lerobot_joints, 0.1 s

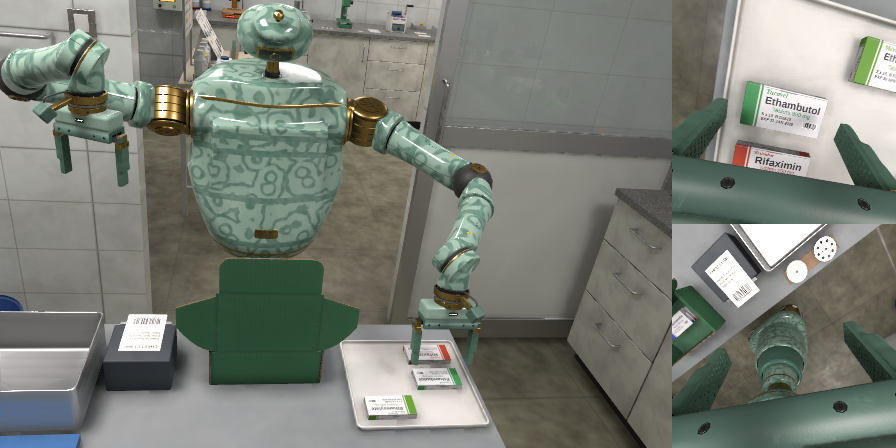R joints 134 65 -101 108 -119 137 -162, 398 -340 372, 0 0 -100, -42 -91 0, 110. L joints 77 50 -83 81 96 -81 55, 574 341 65, 22 -2 -97, -1 -100 1, 105. Torso joints 352. Base. Camera 1438 -88 822, -87 18 -46, 15 98 10
{"right_j1.pos": 134.4, "right_j2.pos": 65.0, "right_j3.pos": -101.3, "right_j4.pos": 108.0, "right_j5.pos": -118.6, "right_j6.pos": 136.7, "right_j7.pos": -161.7, "right_grip.pos": 100, "left_j1.pos": 77.2, "left_j2.pos": 50.3, "left_j3.pos": -83.3, "left_j4.pos": 80.7, "left_j5.pos": 96.4, "left_j6.pos": -81.3, "left_j7.pos": 55.1, "left_grip.pos": 95, "t1.pos": 352.1, "forward.pos": 0.0, "left.pos": 0.0, "turn_left.pos": 0.0}

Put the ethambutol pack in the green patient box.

{"right_j1.pos": 134.4, "right_j2.pos": 65.0, "right_j3.pos": -101.3, "right_j4.pos": 108.0, "right_j5.pos": -118.6, "right_j6.pos": 136.7, "right_j7.pos": -161.7, "right_grip.pos": 100, "left_j1.pos": 76.5, "left_j2.pos": 49.9, "left_j3.pos": -83.4, "left_j4.pos": 80.3, "left_j5.pos": 95.5, "left_j6.pos": -80.4, "left_j7.pos": 54.9, "left_grip.pos": 95, "t1.pos": 352.1, "forward.pos": 0.2, "left.pos": -0.2, "turn_left.pos": 0.0}
